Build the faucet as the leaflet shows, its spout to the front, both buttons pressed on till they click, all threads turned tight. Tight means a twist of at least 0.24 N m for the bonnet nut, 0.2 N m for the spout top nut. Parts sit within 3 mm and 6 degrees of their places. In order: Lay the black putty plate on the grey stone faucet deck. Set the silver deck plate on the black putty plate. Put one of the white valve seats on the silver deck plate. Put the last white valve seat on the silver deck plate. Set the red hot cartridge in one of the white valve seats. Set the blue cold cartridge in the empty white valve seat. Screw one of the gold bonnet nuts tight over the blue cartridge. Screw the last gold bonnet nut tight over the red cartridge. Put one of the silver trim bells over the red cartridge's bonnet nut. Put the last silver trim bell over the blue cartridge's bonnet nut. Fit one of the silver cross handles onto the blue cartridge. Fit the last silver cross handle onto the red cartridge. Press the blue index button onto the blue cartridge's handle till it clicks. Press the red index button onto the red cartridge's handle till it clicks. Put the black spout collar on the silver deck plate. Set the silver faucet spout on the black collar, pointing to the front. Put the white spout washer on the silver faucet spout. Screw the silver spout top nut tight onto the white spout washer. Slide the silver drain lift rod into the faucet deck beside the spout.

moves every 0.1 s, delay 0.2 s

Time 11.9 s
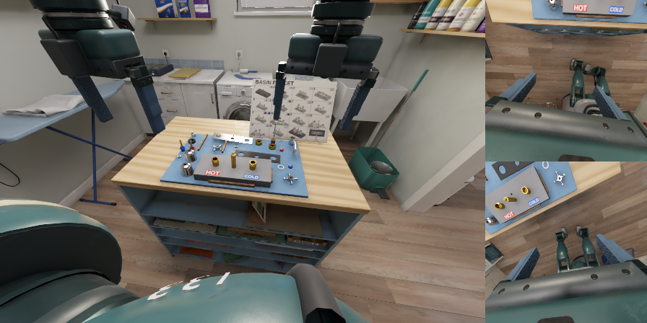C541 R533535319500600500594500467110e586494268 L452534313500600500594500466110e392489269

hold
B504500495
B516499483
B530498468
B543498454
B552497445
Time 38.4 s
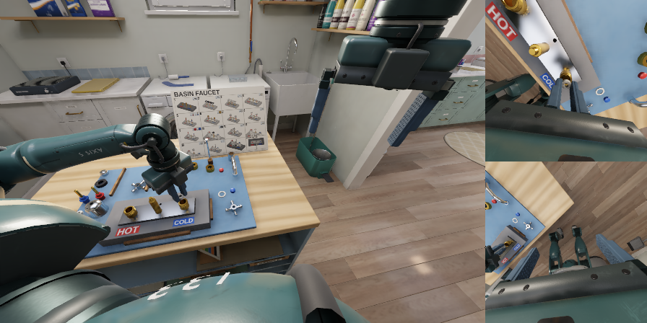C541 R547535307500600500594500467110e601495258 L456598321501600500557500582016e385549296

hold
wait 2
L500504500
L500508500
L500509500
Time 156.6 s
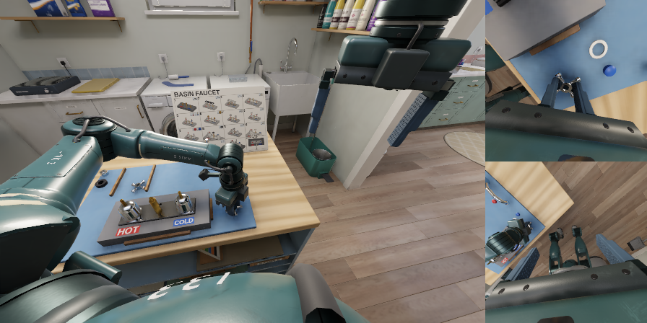C541 R547535307500600500594500467110e601495258 L494618324501600499548500588029e420548323

L500500500500500500492
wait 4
L500494500
L500485500
L499470500
L496458500
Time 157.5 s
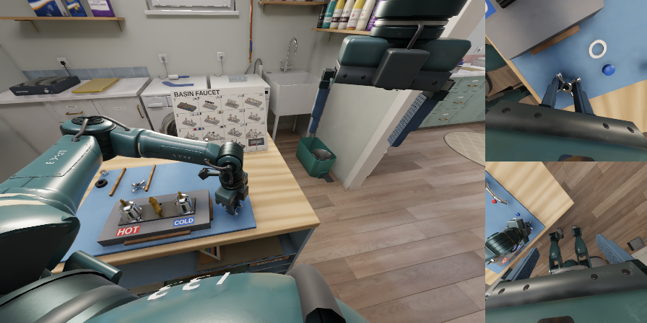C541 R547535307500600500594500467110e601495258 L494616324501600500548500588028e420548323

L486453499500501500500
L474453498500502500500
L461461496500504500500
L451473496499505501500e456488471
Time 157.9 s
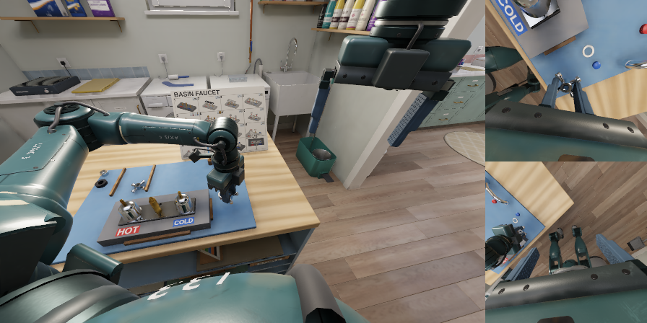C541 R547535307500600500594500467110e601495258 L489598324501600500549500587028e415541322

L446481496499505501500
L447486495500505500500
L456492496500504500500
L467497497500503501500
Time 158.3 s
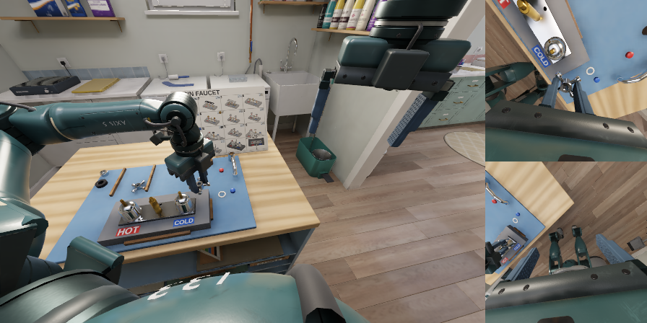C541 R547536307500600500594500467110e602495258 L468586322501600500555500584028e397535310

L482505499500502501500
L493511500
L498509500
hold
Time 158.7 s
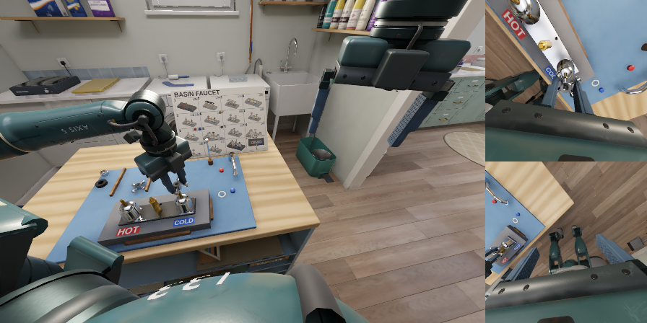C541 R547536307500600500594500467110e602495258 L456586321501600500558500581028e385537297

hold
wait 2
L500503500
L500508500
L500512499
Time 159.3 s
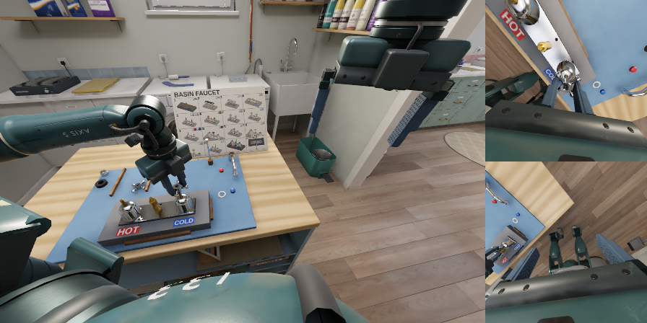C541 R547536307500600500594500467110e602495258 L456588321500600500558500581028e385537296

L500515499
L500514500
L500512500
L500507500
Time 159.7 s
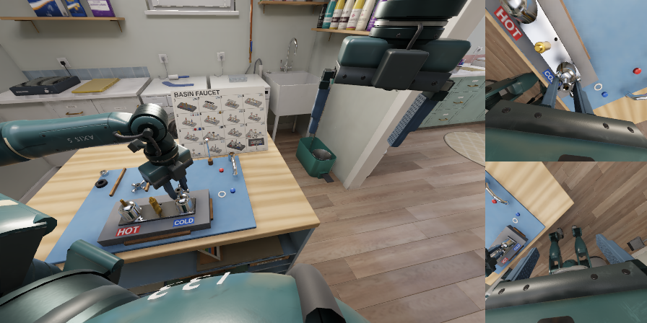C541 R547536307500600500594500467110e601495258 L456593321500600500558500581028e385539296

hold
hold
L500500500500500500514
hold
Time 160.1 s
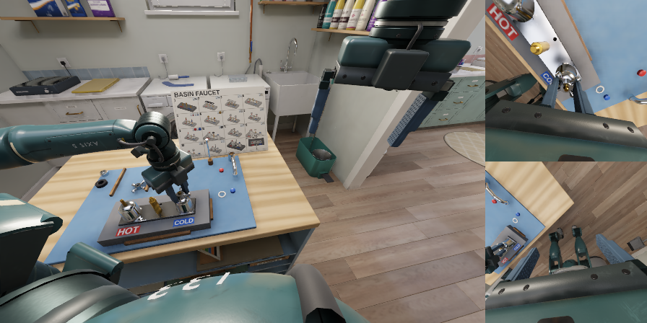C541 R547536307500600500594500467110e601495258 L456596321500600500558500581028e385539296

hold
hold
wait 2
L500493500
L499484501500500500516
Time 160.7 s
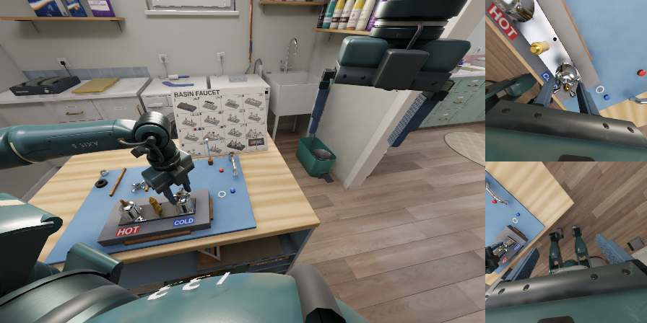C541 R547536307500600500594500467110e602495258 L456596321500600500558500581042e385539296

L495475503500497500500
L487472507500492500500
L473483514500484500500
L460499520500477500500
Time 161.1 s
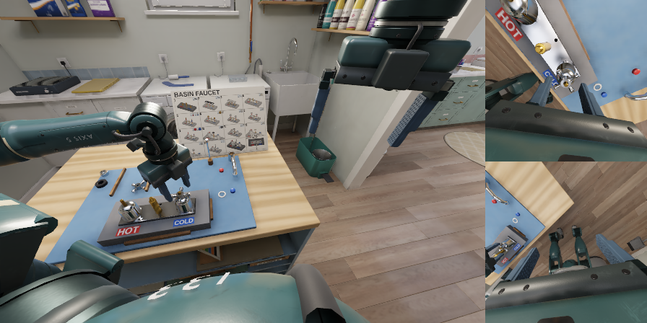C541 R547536307500600500594500467110e601495258 L455590321500600500557500582056e384538296

L452510524500472500500
L449514526500470500500
L447515527500469501500
L447516528500469501500
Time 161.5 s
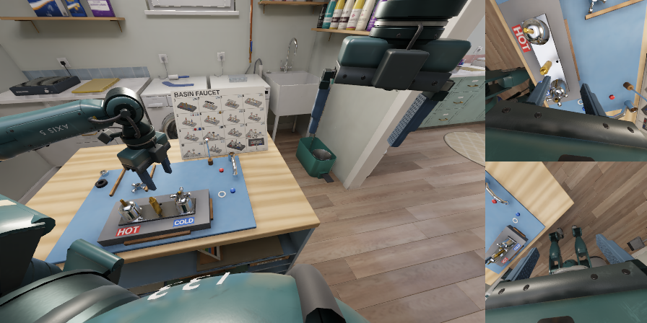C541 R547536307500600500594500467110e602495258 L439587330501600500527500596058e378539286

L448518528500469500500
L450520526500471500500
L460528520501477500500
L474534514501485501500
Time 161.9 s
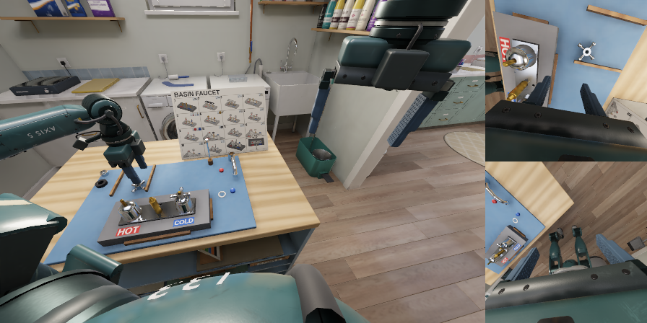C541 R547536307500600500594500467110e602495258 L419593341501600500486500599058e376539279

L487530507500492501500
L497520503
L500510501
hold
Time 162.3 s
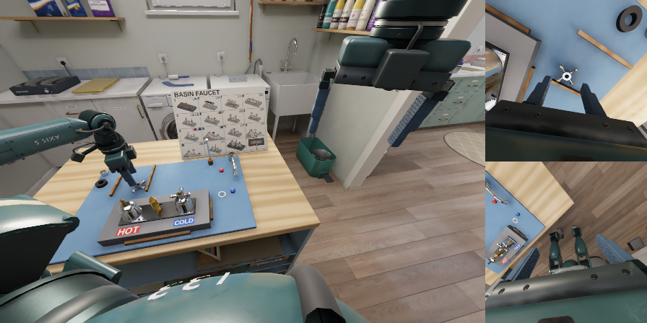C541 R547536307500600500594500467110e602495258 L404607349501600500456501590058e376540280

hold
hold
hold
L500504500
L500509499
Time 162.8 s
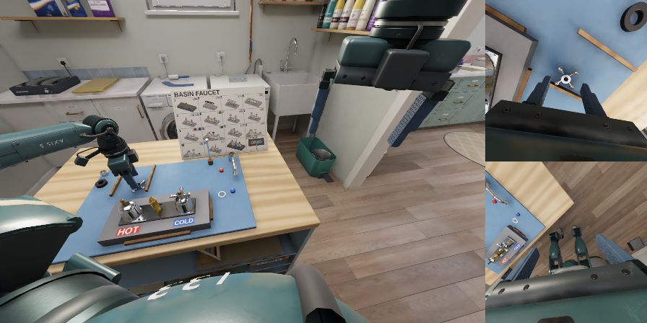C541 R547536307500600500594500467110e602495258 L404610349501600500456500590058e376540281

L500514499
L500517500
L500515500
L501510500
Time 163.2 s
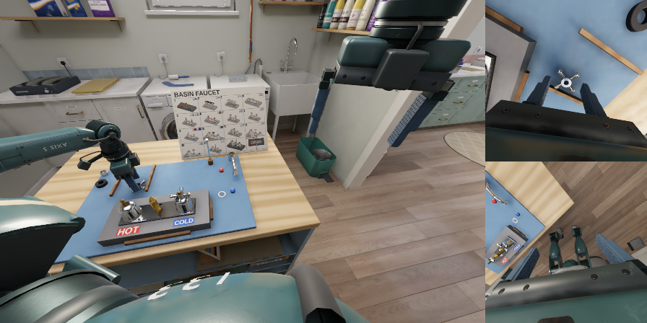C541 R547536307500600500594500467110e602495258 L403614349501600500455500590058e376540281

L500506500
L500502500
hold
L500499500501500500464
